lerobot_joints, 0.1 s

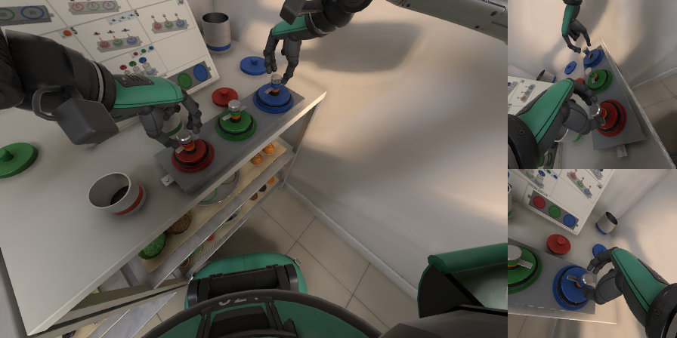R joints 113 56 -92 109 76 -58 32, 588 -139 103, 6 3 -100, 90 43 7, 35, tips 15 21 124, 24 71 125, 7 72 125, -10 42 61, -22 40 55. L joints 111 68 -88 140 77 -57 34, 418 85 94, 6 -6 -100, -72 69 -8, 32, tips 15 -24 124, 23 -71 126, 6 -71 125, -10 -40 66, -22 -39 60. Torso joints 151. Base. Camera 183 -11 351, 48 -10 -87, -14 -99 4
{"right_j1.pos": 113.2, "right_j2.pos": 55.9, "right_j3.pos": -91.5, "right_j4.pos": 108.5, "right_j5.pos": 75.9, "right_j6.pos": -57.9, "right_j7.pos": 32.5, "right_grip.pos": 37, "right_thumb_x.pos": 14.5, "right_thumb_y.pos": 21.4, "right_thumb_z.pos": 124.3, "right_index_x.pos": 24.3, "right_index_y.pos": 71.3, "right_index_z.pos": 125.4, "right_middle_x.pos": 6.8, "right_middle_y.pos": 72.0, "right_middle_z.pos": 124.9, "right_ring_x.pos": -10.2, "right_ring_y.pos": 41.6, "right_ring_z.pos": 60.7, "right_little_x.pos": -22.0, "right_little_y.pos": 40.4, "right_little_z.pos": 54.5, "left_j1.pos": 111.5, "left_j2.pos": 68.4, "left_j3.pos": -87.7, "left_j4.pos": 140.2, "left_j5.pos": 76.9, "left_j6.pos": -57.4, "left_j7.pos": 33.8, "left_grip.pos": 33, "left_thumb_x.pos": 14.8, "left_thumb_y.pos": -23.6, "left_thumb_z.pos": 124.2, "left_index_x.pos": 23.4, "left_index_y.pos": -70.8, "left_index_z.pos": 125.6, "left_middle_x.pos": 6.3, "left_middle_y.pos": -70.6, "left_middle_z.pos": 124.9, "left_ring_x.pos": -9.5, "left_ring_y.pos": -39.9, "left_ring_z.pos": 65.5, "left_little_x.pos": -21.5, "left_little_y.pos": -38.8, "left_little_z.pos": 59.6, "t1.pos": 150.8, "forward.pos": 0.0, "left.pos": 0.0, "turn_left.pos": 0.0}

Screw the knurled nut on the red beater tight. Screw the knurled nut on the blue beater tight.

{"right_j1.pos": 114.0, "right_j2.pos": 55.7, "right_j3.pos": -90.6, "right_j4.pos": 108.2, "right_j5.pos": 77.2, "right_j6.pos": -59.2, "right_j7.pos": 31.9, "right_grip.pos": 37, "right_thumb_x.pos": 14.6, "right_thumb_y.pos": 21.7, "right_thumb_z.pos": 124.4, "right_index_x.pos": 24.6, "right_index_y.pos": 71.8, "right_index_z.pos": 125.4, "right_middle_x.pos": 6.8, "right_middle_y.pos": 71.5, "right_middle_z.pos": 124.8, "right_ring_x.pos": -10.2, "right_ring_y.pos": 41.4, "right_ring_z.pos": 62.7, "right_little_x.pos": -20.9, "right_little_y.pos": 39.6, "right_little_z.pos": 58.0, "left_j1.pos": 111.4, "left_j2.pos": 68.4, "left_j3.pos": -87.7, "left_j4.pos": 140.2, "left_j5.pos": 76.9, "left_j6.pos": -57.4, "left_j7.pos": 33.8, "left_grip.pos": 34, "left_thumb_x.pos": 15.0, "left_thumb_y.pos": -23.9, "left_thumb_z.pos": 124.2, "left_index_x.pos": 23.4, "left_index_y.pos": -70.7, "left_index_z.pos": 125.7, "left_middle_x.pos": 6.3, "left_middle_y.pos": -69.8, "left_middle_z.pos": 124.8, "left_ring_x.pos": -9.6, "left_ring_y.pos": -40.0, "left_ring_z.pos": 65.4, "left_little_x.pos": -21.4, "left_little_y.pos": -38.8, "left_little_z.pos": 59.6, "t1.pos": 150.8, "forward.pos": 0.0, "left.pos": -0.1, "turn_left.pos": 0.0}
